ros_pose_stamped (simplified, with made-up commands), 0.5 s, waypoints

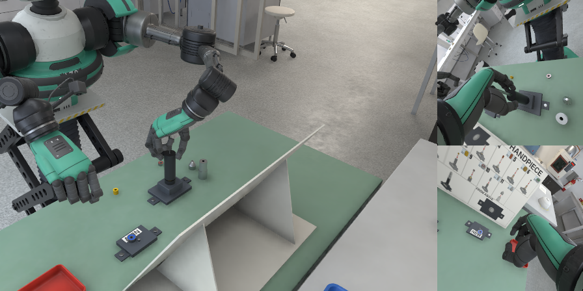R 530 -239 151, 3 7 -100, 100 0 3, 9, tips 17 30 107, 18 65 108, 7 43 74, -10 40 66, -22 39 60. L 501 11 117, 0 -1 -100, 79 62 0, 25, tips 14 -25 125, 24 -63 126, 6 -66 125, -10 -40 66, -21 -39 59. Base. Camera 1065 -528 656, -51 66 -55, 76 64 6
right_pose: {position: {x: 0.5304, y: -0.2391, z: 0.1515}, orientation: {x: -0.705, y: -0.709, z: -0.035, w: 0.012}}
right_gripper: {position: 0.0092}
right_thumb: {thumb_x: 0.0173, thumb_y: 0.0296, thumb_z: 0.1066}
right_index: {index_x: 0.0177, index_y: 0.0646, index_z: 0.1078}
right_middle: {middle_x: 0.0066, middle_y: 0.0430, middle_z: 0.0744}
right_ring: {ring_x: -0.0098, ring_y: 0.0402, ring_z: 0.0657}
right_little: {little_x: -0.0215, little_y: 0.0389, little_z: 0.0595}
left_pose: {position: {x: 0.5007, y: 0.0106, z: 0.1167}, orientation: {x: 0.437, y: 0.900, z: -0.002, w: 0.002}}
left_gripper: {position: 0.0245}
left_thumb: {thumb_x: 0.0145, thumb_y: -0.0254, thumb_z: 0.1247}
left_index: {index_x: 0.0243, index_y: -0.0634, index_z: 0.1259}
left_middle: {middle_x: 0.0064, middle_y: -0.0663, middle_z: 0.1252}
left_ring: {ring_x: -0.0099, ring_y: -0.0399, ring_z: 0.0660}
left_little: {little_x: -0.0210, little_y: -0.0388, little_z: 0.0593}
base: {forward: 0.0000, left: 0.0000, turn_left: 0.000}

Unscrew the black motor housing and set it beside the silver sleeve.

right_pose: {position: {x: 0.5304, y: -0.2375, z: 0.1514}, orientation: {x: -0.705, y: -0.709, z: -0.034, w: 0.012}}
right_gripper: {position: 0.0093}
right_thumb: {thumb_x: 0.0174, thumb_y: 0.0290, thumb_z: 0.1066}
right_index: {index_x: 0.0176, index_y: 0.0648, index_z: 0.1079}
right_middle: {middle_x: 0.0066, middle_y: 0.0431, middle_z: 0.0746}
right_ring: {ring_x: -0.0099, ring_y: 0.0401, ring_z: 0.0652}
right_little: {little_x: -0.0214, little_y: 0.0389, little_z: 0.0595}
left_pose: {position: {x: 0.5014, y: 0.0127, z: 0.1180}, orientation: {x: -0.121, y: 0.993, z: -0.004, w: -0.002}}
left_gripper: {position: 0.0054}
left_thumb: {thumb_x: 0.0175, thumb_y: -0.0455, thumb_z: 0.1193}
left_index: {index_x: 0.0223, index_y: -0.0538, index_z: 0.1226}
left_middle: {middle_x: 0.0055, middle_y: -0.0576, middle_z: 0.1218}
left_ring: {ring_x: -0.0098, ring_y: -0.0400, ring_z: 0.0605}
left_little: {little_x: -0.0201, little_y: -0.0399, little_z: 0.0539}
